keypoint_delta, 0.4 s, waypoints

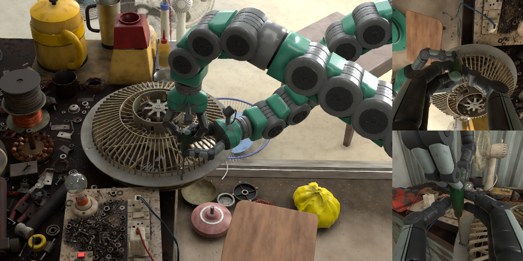R 3 985 1016, -87 -3 -49, -49 -3 87, 19, tips 0 -19 145, 12 17 146, -12 17 146. L -1 942 1013, -3 100 1, -100 -3 2, 11, tips 0 14 145, 12 -15 146, -12 -14 146. Camera 1163, 2 67 74, 100 -3 0

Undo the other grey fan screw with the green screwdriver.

R500500500504501492495500507t500495500i500505500m500505500 L500500500511500500489499500t500475486i500521491m500521491
